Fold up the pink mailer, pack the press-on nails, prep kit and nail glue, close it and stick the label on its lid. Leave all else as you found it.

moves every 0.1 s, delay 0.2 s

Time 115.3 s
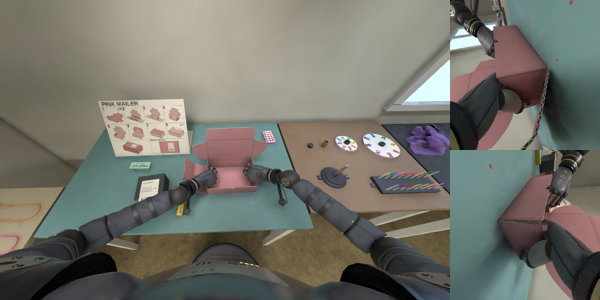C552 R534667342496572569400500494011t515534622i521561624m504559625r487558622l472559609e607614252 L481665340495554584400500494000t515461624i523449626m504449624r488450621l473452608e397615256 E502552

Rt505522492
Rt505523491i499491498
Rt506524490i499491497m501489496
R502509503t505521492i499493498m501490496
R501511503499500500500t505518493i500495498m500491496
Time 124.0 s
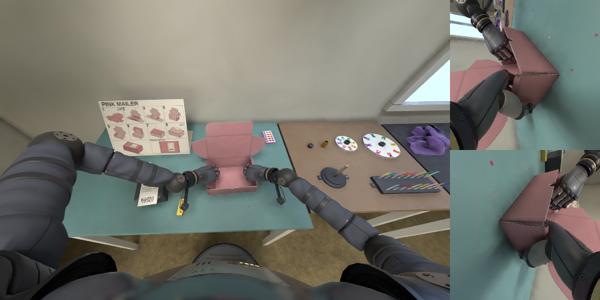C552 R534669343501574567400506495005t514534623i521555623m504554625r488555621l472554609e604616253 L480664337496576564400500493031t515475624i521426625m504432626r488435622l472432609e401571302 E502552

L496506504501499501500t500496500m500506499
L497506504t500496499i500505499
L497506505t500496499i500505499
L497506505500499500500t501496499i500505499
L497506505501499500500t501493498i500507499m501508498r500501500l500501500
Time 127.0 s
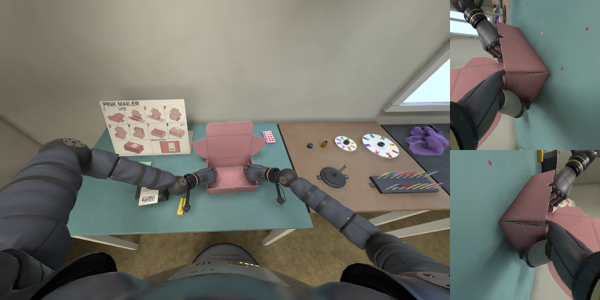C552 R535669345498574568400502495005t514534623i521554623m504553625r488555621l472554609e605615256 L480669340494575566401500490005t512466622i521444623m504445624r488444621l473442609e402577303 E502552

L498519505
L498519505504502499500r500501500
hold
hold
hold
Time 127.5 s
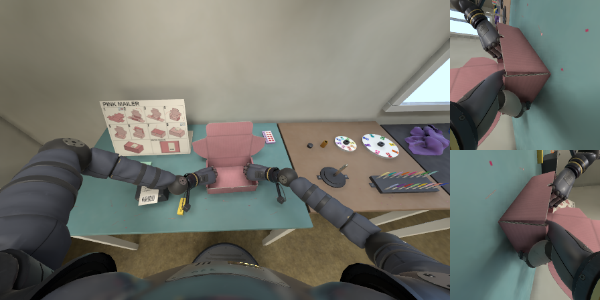C552 R534669345497574567400501493005t514533623i521554623m504553625r488555621l472554609e605615256 L480670340494576565400501490007t511467623i521443623m504446624r488445621l473442609e402576303 E502552

R503519503501498503500t502509498m500498499 L498519505505502501500t503492498m500501500
R503518503501498502500t500502500m500499500 L498518505t501499500m500501500
R504514503t500499500i500501500m500501500r500501500l500501500 L498513505t500501500i500499500m500499500r500499500l500499500
R504508503501498503500t500498500i500503500m500503500r500503500l500503500 L497508505504502500500t500502500i500497500m500497500r500497500l500497500
R503503503t500496500i500504501m500504500r500505500l500505500 L497503506t500503500i500496501m500496500r500495500l500495500
R503495502502497503500t500494500i500508501m500508500r500509500l500508500 L498496505t501506500i500492501m500491500r500491500l500492500
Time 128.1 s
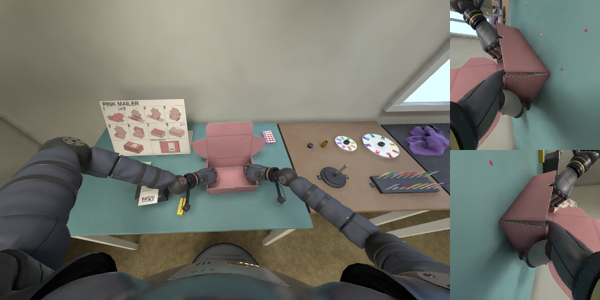C552 R535669344498575566400502495009t514531624i521555623m503555625r488556621l472555609e606615255 L480669338494576564400500491010t511469623i521442623m504445624r488444621l473441609e403575302 E502552

R502480497497497502500t501492500i500512502m500514499r500512501l500513500 L498483501505501499500t502508501i500490502m500487501r500486500l499488500
R500465492490497502500i500511502m500513500r500510501l500510500 L499469497504501496500t503506501m500488501l500491500e483488492
R500461491485499501500r500507500l500509500 L500463493502501493500i500495501l500493500e478486488
R502466493483500499500t501499501i500504501r500503500l500506500 L499464492501501491500t502502500i500497500e476489484
R503473496483499499500 L496469493501501488500t501501500i500498500
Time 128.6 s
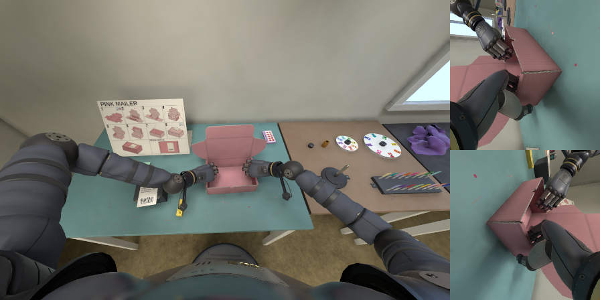C553 R535659340496582558400500492031t514523624i521568625m503569625r488570622l472569609e609611254 L479659337496574567400503492030t513476624i521432625m504430625r488430621l472429609e398571299 E502552

R503479498482499499500 L492474495500500485500
R505486500482500499500 L487480495498501484500
R506493501483500499500 L484484495497501484500
R507498501484500499500 L484487495497501486500
R507501502485500498500 L486488495498501488500
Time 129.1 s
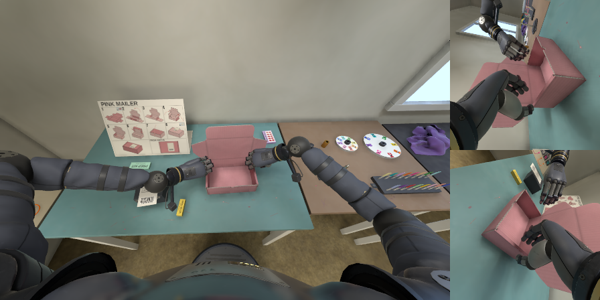C553 R537647337497596528400500492033t515522625i521571626m503571625r488572622l472574609e610604266 L475644334516573566404528492033t515478624i521429625m504429625r488429621l473426609e382569285 E502552

R506502502489500499500 L489492497498501491500
R503501501495500500500 L494497499
L499500500
hold
hold
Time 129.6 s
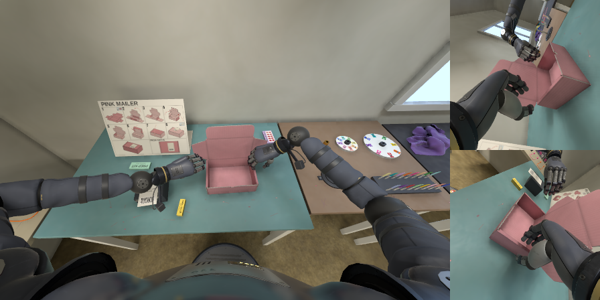C553 R540647337499600508400500492033t515522625i521571626m503571625r488572622l472574609e607602273 L470640332528572563410542492033t515478624i521429625m504429625r488429621l473426609e373574268 E502552

hold
hold
R501500498 L499500498
hold
L500500499
hold
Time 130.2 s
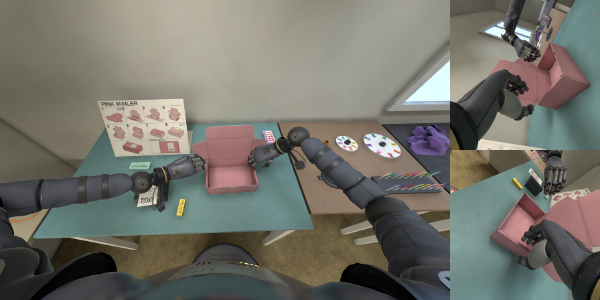C553 R540647337499600509400500492033t515522625i521571626m503571625r488572622l472574609e607602273 L470640331528572564410542492033t515478624i521429625m504429625r488429621l473426609e373574268 E502552

R500500500
Rt500502500i500498500m501498500r500498500l500498500 L500500500
R500505501
R500512501500501500500
R499513501
R500509501
R500507500
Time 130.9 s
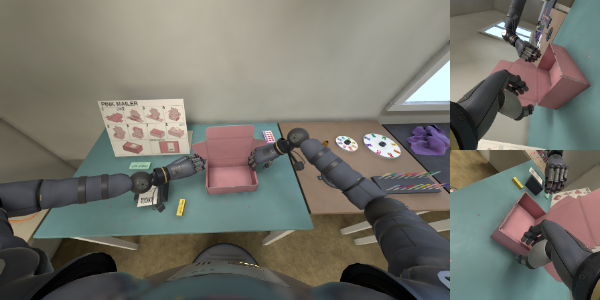C553 R540649337499600509400500492030t515524625i521569626m504569625r488570622l472572609e606603272 L470639331528572564410542492033t515478624i521429625m504429625r488429621l473426609e373574268 E502552

R500507499
R501510499
R501512500i501502500m499502501
R502514500
R503516499i501503500m499504503
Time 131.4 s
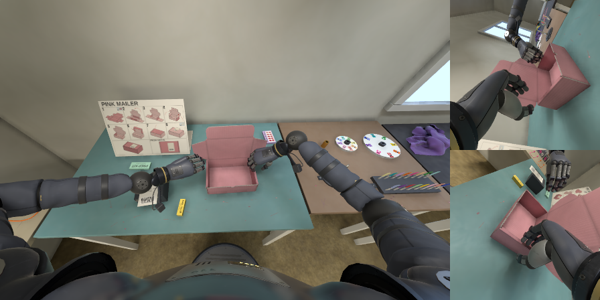C553 R540652338498600509400499493028t515524625i521567625m504567624r488570622l472572609e606604272 L470639332528572564410542492033t515478624i521429625m504429625r488429621l473426609e373574269 E502552

Ri500502500
Ri499500500m500509507
R504513500m500511508
Ri500499500m500513508
Rm500514509
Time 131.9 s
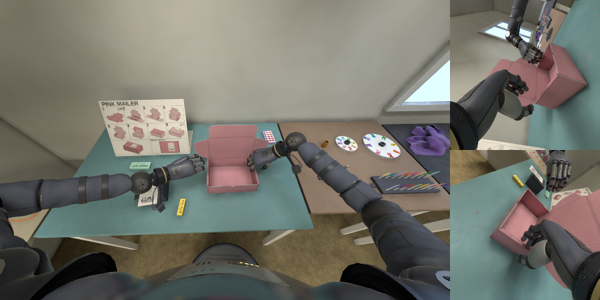C552 R539653338497599510400498492027t515524625i521570625m504562620r488570622l472572609e606604272 L470639332528572564410542493033t515478624i521429625m504429625r488429621l473426609e373574269 E502552

Rm499516509
Rm499516509
Rm499516508
Rm499517508
Rm499518508
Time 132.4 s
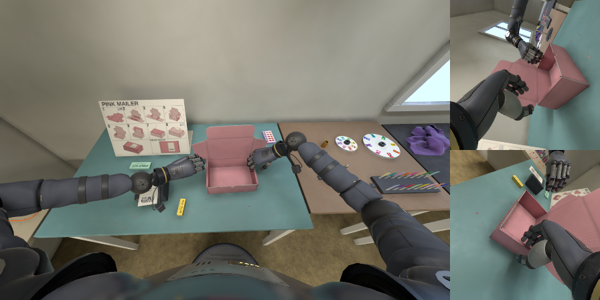C552 R539652339497599510400498492028t515524625i521569625m504565622r488570622l472572609e606604273 L470639332528572564410542493033t515478624i521429625m504429625r488429621l473426609e373574269 E502552

Rm499518508
hold
Rm499518507
Rm499518507
Rm499518507
